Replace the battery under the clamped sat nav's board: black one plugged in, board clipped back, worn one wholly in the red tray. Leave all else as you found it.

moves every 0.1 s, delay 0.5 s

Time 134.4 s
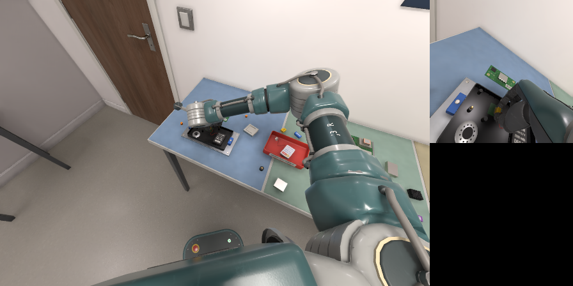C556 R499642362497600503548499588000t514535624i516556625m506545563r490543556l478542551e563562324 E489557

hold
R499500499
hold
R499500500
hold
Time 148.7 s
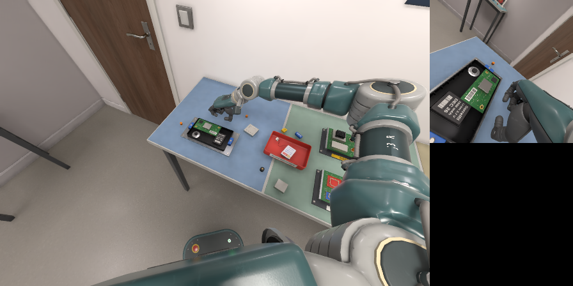C557 R514635369498600501409498542018t517524606i517569607m506544574r490540566l479539560e593559309 E489557

R523521510t500501500i500500499m500500501r499500500l501500500
R509519504t500501500i500498500m500500501r499500500l501500500
R500512500t500500501i500502501r500500501l500500501
hold
R499499498501501500500
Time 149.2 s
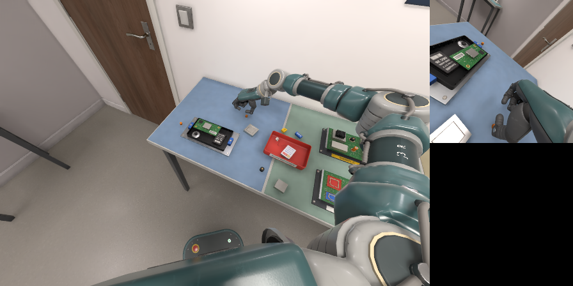C557 R539637381497600501411497545012t517527606i518565607m506544574r490540566l478539560e599562304 E489557

hold
hold
R500504498
R501508498
R501510498
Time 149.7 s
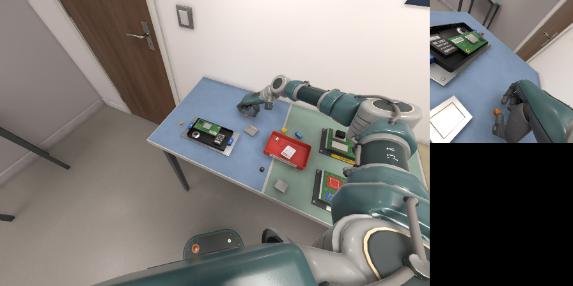C557 R544644383497600501411497545010t517529607i518564608m506544574r490540566l478539560e597567304 E489557

R500508499t500503500i500497500
R499504499t500505499i500495500
Rt500505500i500495500
Rt500503500i500495500
Ri501495500
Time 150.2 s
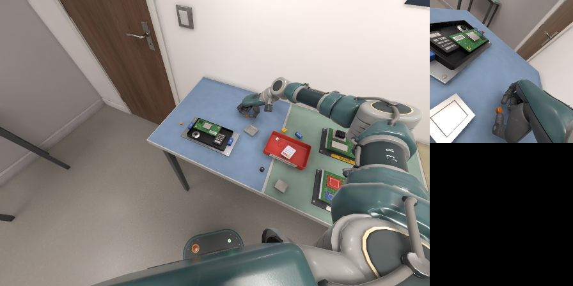C557 R544647383497600501411497546010t517529607i518565608m506544574r490540566l478539560e598568303 E489557

Rt500499500i500499500
Rt500499498i500498498r500500499l500500499
Rt501503497i501497497m500500497r500500497l501500497
R499498498t501505497i501495497
R499491498m500500497r500500497l501501497
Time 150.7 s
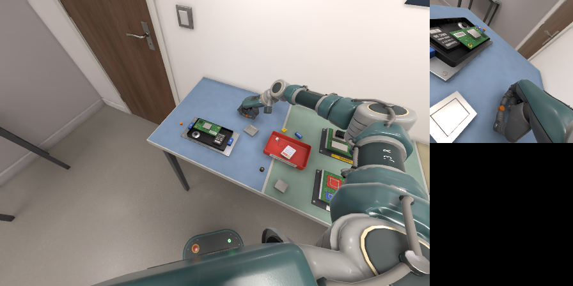C557 R544648383497600502411497546002t517534607i518559608m506544574r490540566l478539560e597569304 E489557

R499482498t501505499i501495499m500500497r500500497l501500497
R494469495m500500497r500500497l500500498
R485460489i501494498m500500497r500500497l500500498e509477497
R469468479t500506497m500500497r500500497l500500498
R456484470
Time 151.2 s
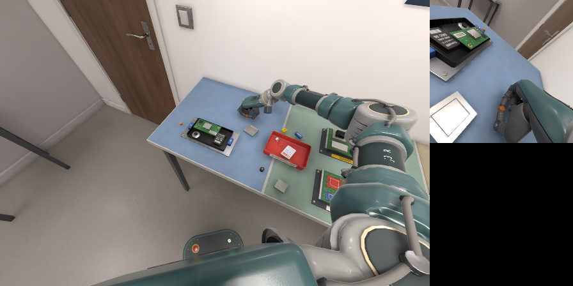C557 R544648383497600501411497546001t518534605i519557607m506544571r490540563l479539557e597569303 E489557

R448496466i501494497m500500497r500501498l500501498
R448499466e492491508
R450503467e487490512
R455506470500500500500t501506498m500501498r499501499l500501499
R471513480
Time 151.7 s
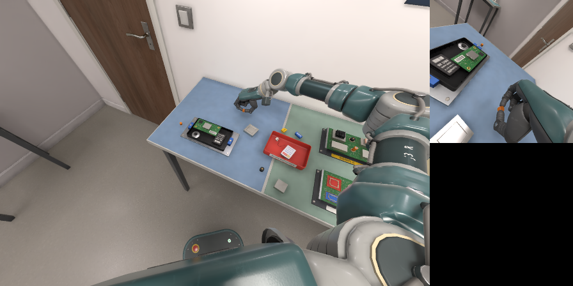C557 R535633377497600502411497546001t518535606i519557608m506544567r490540559l479539553e601561302 E489557

R487516491
R497512497r500501499
hold
hold
hold
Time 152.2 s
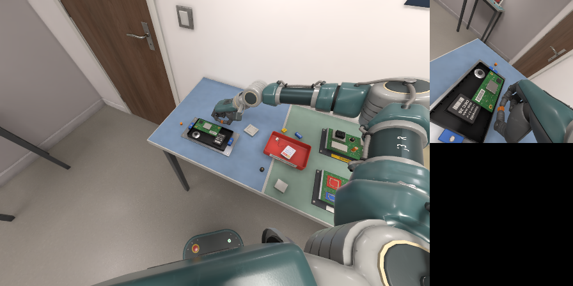C557 R510635360497600502411497545001t517535606i519557608m506544563r490541557l478541551e597556306 E489557

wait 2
R499501499
R499503500500501499500
R499505499
R499505499
R499505498
R499504499
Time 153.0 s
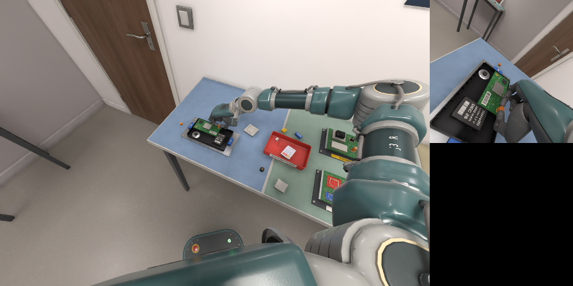C557 R509639359497600501411497546001t517535606i519557608m506545563r490542556l478541551e595558307 E489557

R499503499
R499499499
hold
hold
R499500498
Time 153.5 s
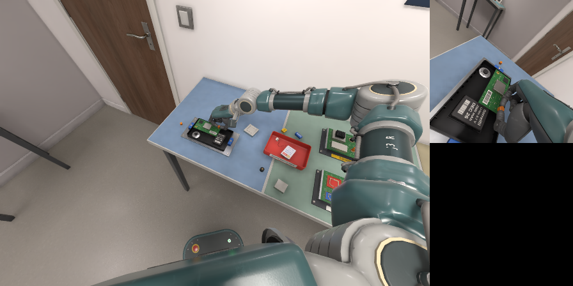C557 R509641360498600501411497546001t518535606i519557608m506545563r490542556l478541551e594559308 E489557

hold
hold
Rt501504498i500496498r500501500
Rt500501499i500499499r500501500
Rt500499500i500501500r500499500
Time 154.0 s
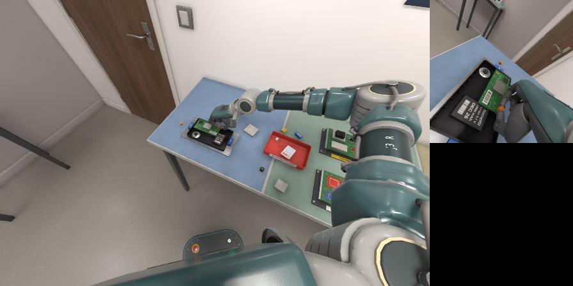C557 R509641360498600501411497546001t518535606i519557608m506545563r490542556l478541551e594559308 E489557

Rt500498500i500501500r500499500
Rt500498500i500502500
Rt500497501i500503500
Rt500496500i500506500m500499502r500500502l500499501
Rt500497500i499505500m500499506r500500504l500499503
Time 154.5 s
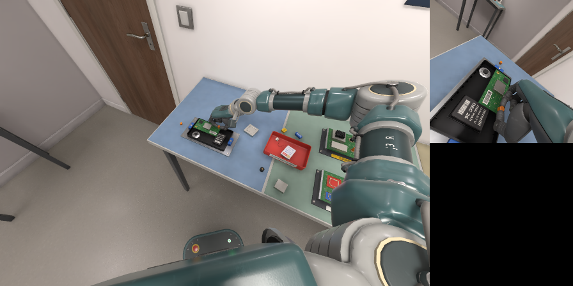C557 R509641360498600501411497546002t518534606i519557608m506545563r490543556l478541551e594559308 E489557

Rt500499500i499503500r500499503
Rt500501500m500500506r500499506l501499506
Rm500500506
R499497499r500500504
R500495498r500500502l500500502
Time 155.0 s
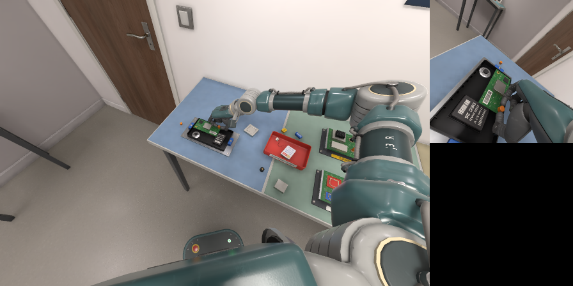C557 R509642360498600501411497546008t518530606i519561608m506544563r490542557l478541551e594559308 E489557

R500492498499500498500m500500501r500500502
R500490498499500497500t500503500i500497500
R499492498t500505500i501495500
R499496498
Ri501495500
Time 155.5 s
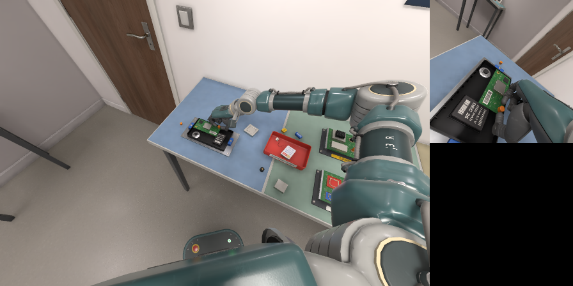C557 R509641360498600501411497546009t518530606i518564608m506543573r490541564l479539558e594559308 E489557

Ri500495500
Rt500501500i500495500
Rt500502500i500495500
Rt500503500i501495500
Rt500503500
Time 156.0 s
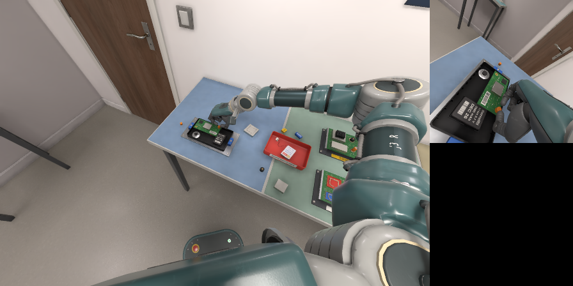C557 R509638359500600500411500546003t518534606i519560608m506543574r490541566l478539559e594557308 E489557

R499501498t500503500
R499503498t500504500
R499505499499500500500t500505500
R499505499t500501499i500498499
R500506499t501505496i501494496m500500498r500500498l500500499
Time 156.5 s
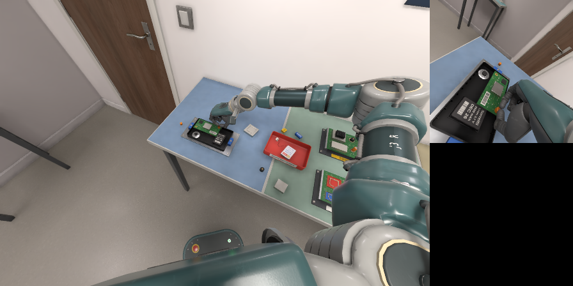C557 R509638359500600500411500546000t518537606i519553608m506543574r490541566l478539559e594557308 E489557

R500508499t502511493i502489493m500500497r500500497l501500497
R500509498t503516489i503485489m500500497
R500511498t502516490m500500497r500500497l501501497
R501513498i503486491m500500497r500500497
R501515498m500500497r500500497l500500498
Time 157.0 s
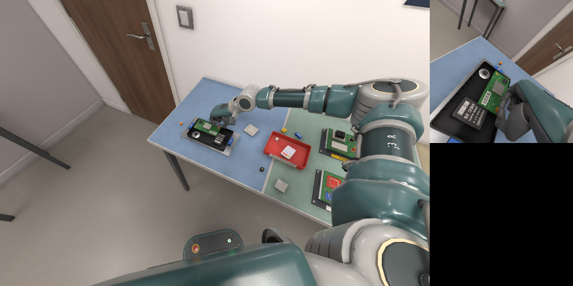C557 R509639360500600499411500546000t518540607i520551608m506543574r490541566l478539559e594558308 E489557

R501518498m500500497r500500497l500500498
R501520498t503517492m500500497l500500498
R501522498m500500497r500501497l500501498
R501524498m500500497l500501498
R499502502500500500500m500501498
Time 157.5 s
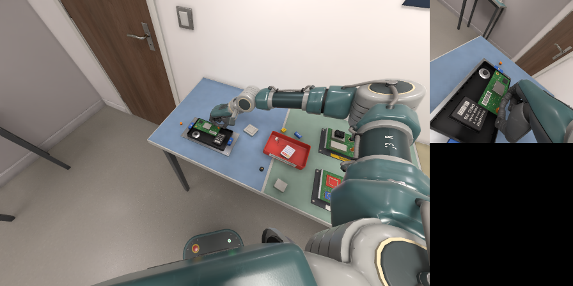C556 R509640361499600500411499546000t517540604i520550606m507544569r490541562l479540555e593559310 E489557

Rt502517493r499501499l500501499
R498503502m500501499
Rt503516490r499501499
Rr500501499
hold
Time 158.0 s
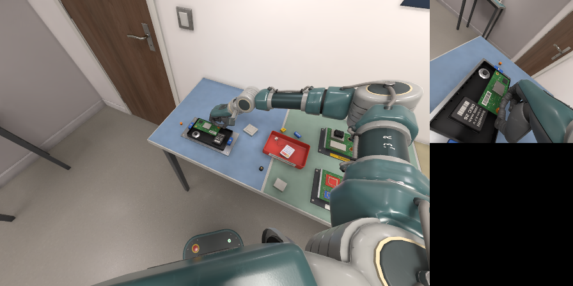C556 R508641362499600501411498547000t518539603i520550605m507544564r490541557l479541552e593560311 E489557

hold
R500499498
R500494498
R500493498i503486490
hold
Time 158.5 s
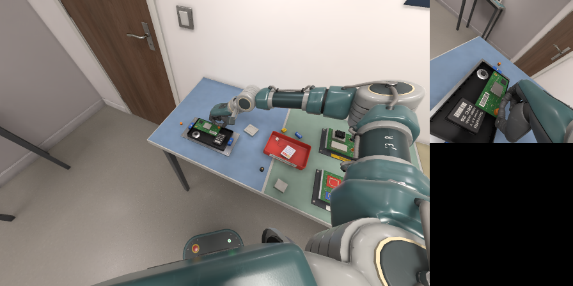C557 R508640361498600501411498546000t517540605i520550607m507545563r490542556l478542551e593559309 E489557

hold
Rt503516490
R498499499
R495496500500506500500t502512493i502491493m500500502r500500501l500499501
R489492501500514500500t501501498i500503498m500499506r500499504
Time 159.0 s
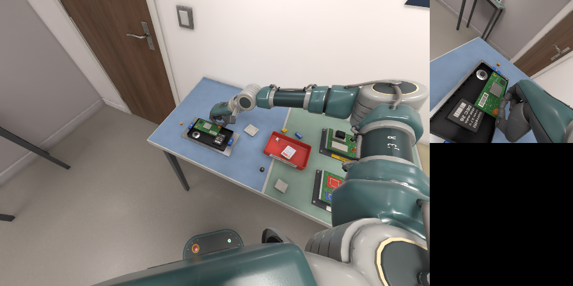C557 R509638361499600501411498546000t517540606i520550607m507545563r490543556l478542551e594558308 E489557

R479493502500521499500t500490500i498514500m500497507r500498508l501497505e488503508
R469497505501526499500t500487502i498515501m499499508r500499505l501498507e480513512
R462499507501530500500i498511502
R457499509501533501500t500496500m500501504r500500502
R455499509501535501500l500500502
R454499508502535501500r500500502l500500501
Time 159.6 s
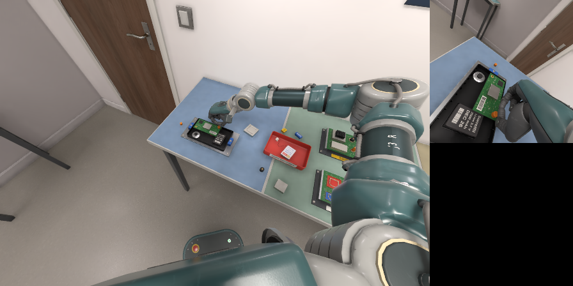C557 R506636361499600501416498555000t517540605i520551606m507544565r490542558l478541552e593557309 E489557

R455499508502535500500r500500502e436512516
R457501508501535500500e430509512
R461505507501535500500i500499500r500499501
R468513504500535500500
R478519502500531500500
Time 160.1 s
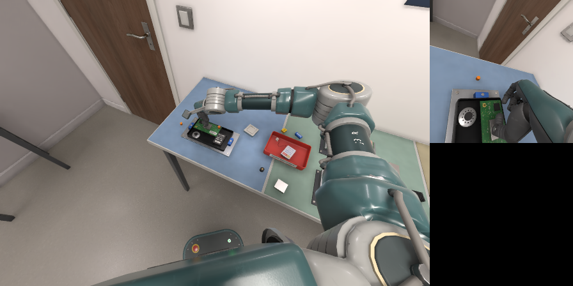C557 R487636365500600501456499590011t517528606i517566608m506543574r490541564l479539559e575566317 E489557

R489520501501524500500
R497516500501515500500
R500508499501507500500
hold
R500500498
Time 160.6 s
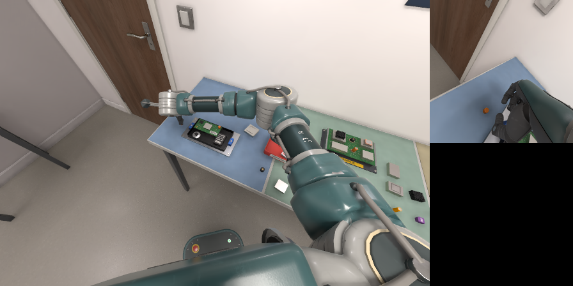C557 R467638369501600502519498598011t518529606i517565608m506543574r490540566l478539560e541573321 E489557

hold
R499502498
R499506498
R500509498
R500510498
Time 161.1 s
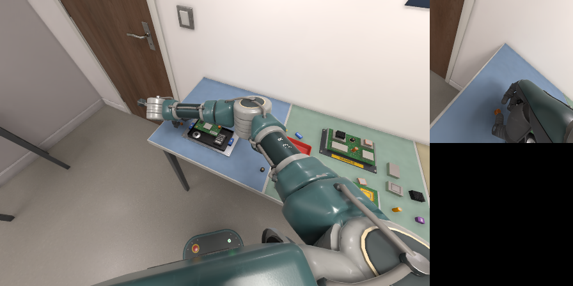C557 R464645370501600503543497590011t518528606i517565608m506543574r490540566l478539560e530578319 E489557

R500507499
R499503499
hold
hold
Rt500505501i501495500
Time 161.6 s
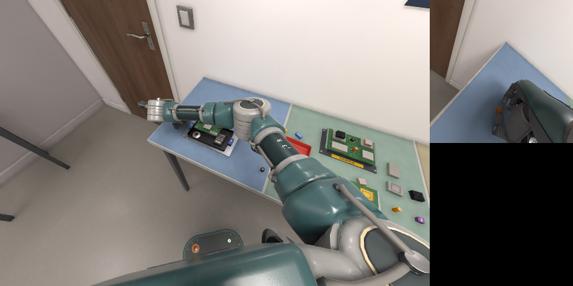C557 R464647369502600503542497590011t518528606i517565608m506543574r490540566l478539560e530579318 E489557

hold
Rt500504500i501495500
Ri500495500
Rt500501500i500495500
Rt500502500i500495500
Rt500500499i500499499
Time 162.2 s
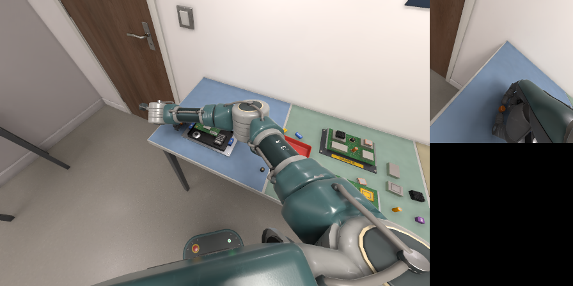C557 R464649369502600503542497591009t518530606i518564608m506543574r490540566l478539560e529580318 E489557

Rt501502498i501497498m500500498r500501498l500500498
Rt501505497i501495496m500500497r500500497l501500497
Rt500503498i500497498m500500497r500500497
R500496498t500501499i500498499m500500497r500500497l501501497
R500491498m500500497r500500497e500493503
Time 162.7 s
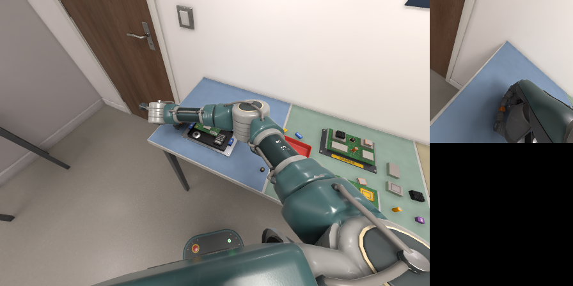C557 R464649369502600503542497591002t517533607i518557609m507543574r490540566l478539560e529580318 E489557

R501481498m500500497r500500497l500500498
R503468497t500503499i501496498m500500497r500500497l500501498
R513465492m500500497r500501498
R529472485i501495498m500500497r500501498l500501499
R540486480t500504499l500501498e545494504
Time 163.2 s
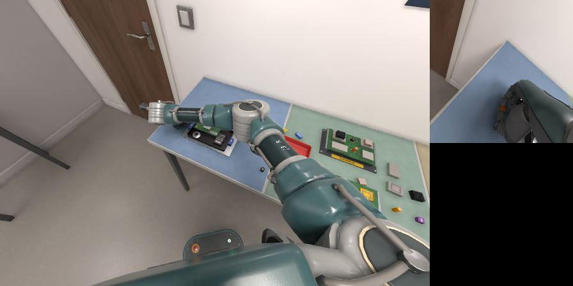C557 R464649369502600503542497591001t518534606i518557608m507544571r490540563l479539556e529580318 E489557

R541500480t500505498i501494497m500501498r499501498e542497501
R532510484m500501498
R516515491t500506497
R504513496r500501499
hold
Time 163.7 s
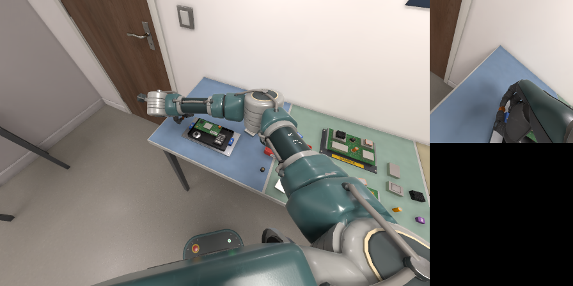C557 R470635366501600503542496591001t518534606i519557608m507544566r490541559l479541553e539574321 E489557

hold
R500500499
hold
hold
R499501500
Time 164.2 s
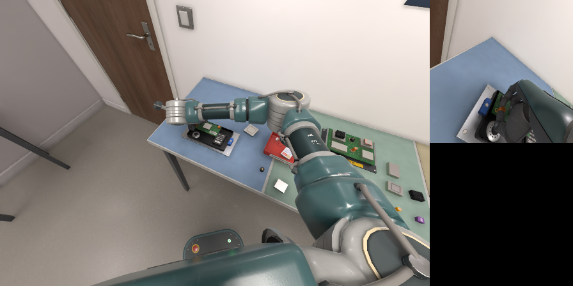C557 R483639360501600503542497591002t517534606i519557608m507545563r490542557l478542552e552575321 E489557

R499503501
R499504500
R499504500
R499504499
R499504499t501504498r500501499l500500499
R500504499
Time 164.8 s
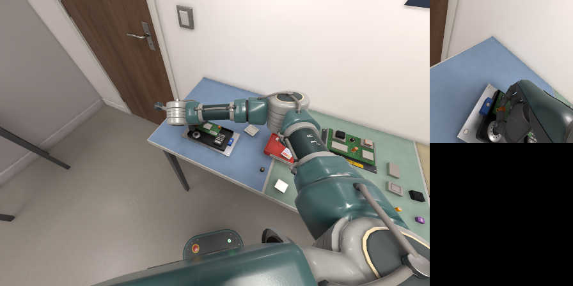C557 R483640360501600503542497591002t517534606i519557608m507545563r490542556l478541551e552575321 E489557

R499499499t501505498
R500499499i501493497
hold
Rt501506497
hold
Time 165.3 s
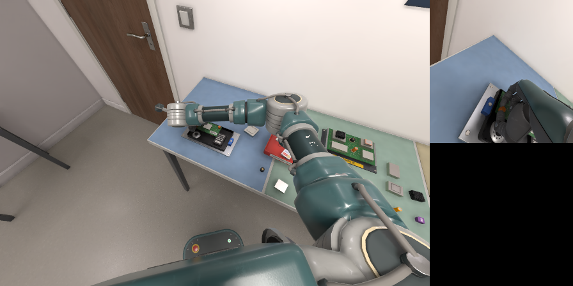C557 R483642361501600503542497590002t517534606i519557608m507545563r490543556l478542551e552577320 E489557

hold
R500493498500499500500t501505498i501495497
R500486498500497500500t500502499i500498499
R501474497500493500500t500499500i500500499
R503467494499490500500i500501500
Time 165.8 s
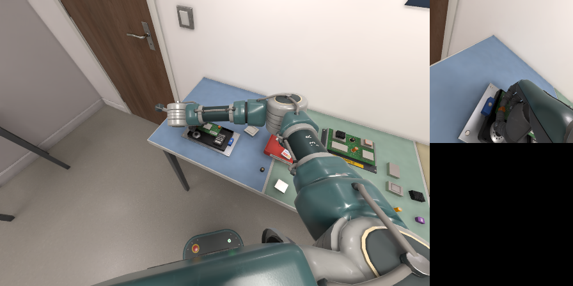C557 R483642361502600503542497591002t518534606i519556608m507545563r490543556l478542550e552577320 E489557

R508465490499489500500t500498500i500502500e523480501
R511467487499489500500t500497500i500503500e524479500
R514471484499489500500t500495500i500505500m500500501
R516474481499490500500t499491501i499511499m500499505r500499502l500499503
R518476479499490500500t498488500i498514499m500498507r500498506l501497504
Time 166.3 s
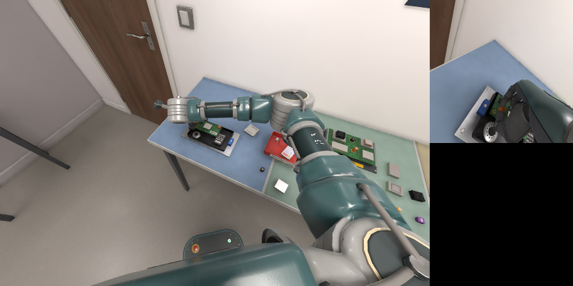C557 R484635360501600503536497593003t518533606i518557608m507545563r490543556l478542550e555574321 E489557

R519476479499490500500t497485505i497516502m500499507r500499504l501498506
R518477479499490500500t497485512i498516511m500500505r500499506l501499503
R517478481499491500500t499485515i499514516m500501504r500499505l500500502
R513484485499493500500t502482512i500515513r500498503l500500502
R508489490499496500500t503483505i500513506r500500502
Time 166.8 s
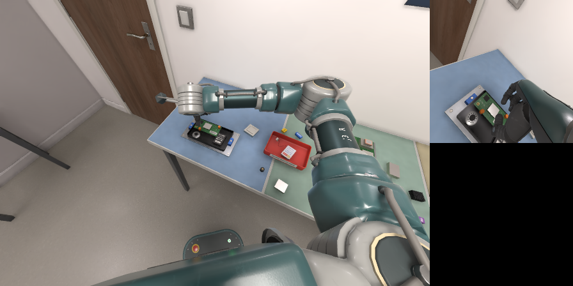C557 R491619353501600501517499599015t518525607i518567608m507544567r490542557l478541552e568564320 E489557

R503495494500498499500t500487500i500514499l501500502
R500498498500499499500t498492498r500500501e504495499
Rl500500501
Ri500502500l500500501
hold
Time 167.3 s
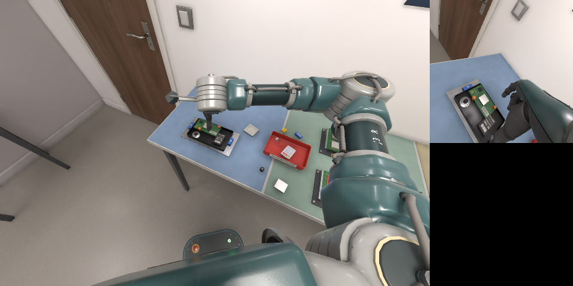C557 R500608344500600500501500600056t516498624i515594625m507544574r490540565l478539557e582559315 E489557

hold
hold
R499500499500501500500t500508502i500498501
R498501500t500514502i500492502
R497503501500502500500t500515500i500489502
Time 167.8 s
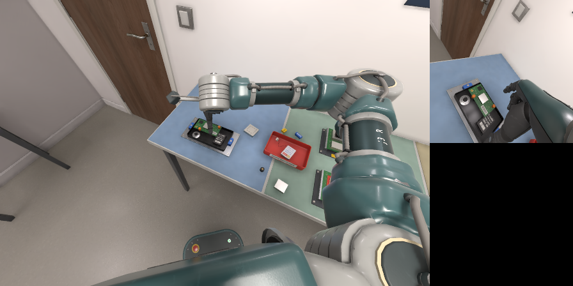C557 R501608343500600500500500600072t515488623i515606623m507544574r490540566l479539559e584557315 E489557

R496504501500502500500t500512495i500488500
R495506502501503500500t500510489i500489494
R495507503501504500500t501511484i500490489
R494509504501505500500t501509487i501489483
R493510505501506500500t501511493i501490488
R492512506501507500500t501510498i501490494
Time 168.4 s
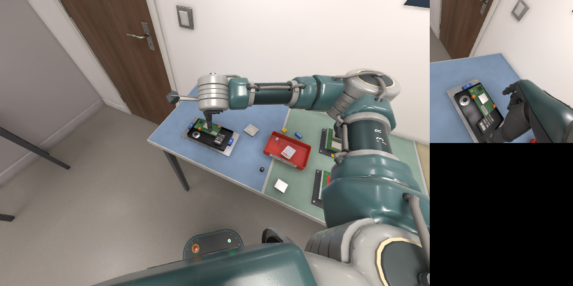C557 R500608344500600500502500600055t515501625i515597626m507544574r490540566l479539560e583558315 E489557

R492513507500508500500t501511499i501490499
R491514507500508500500t500503500i500499500
R491514508501508500500t500499499i501498499m500500499r500500499l500500499
R491515508501508499500t500496500i501495500m499500500r499500500l500501500
R491515508501509499500t500501500i500495500r500500501
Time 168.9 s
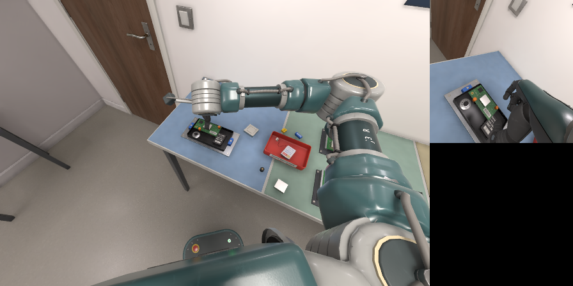C557 R498613346500600501510499600028t516518607i516577609m507544574r490540566l479539560e578560317 E489557

R490514507501509500500t500503500i500496500m500500501l500500501
R491514507501508500500t501504500e484506503
R493513506501507500500t500500499i500499500r500500499
R493512505501507500500t500501499i500497499m500500499l501500499
R494511503501506500500t500501500i500499500m499500500l501500500
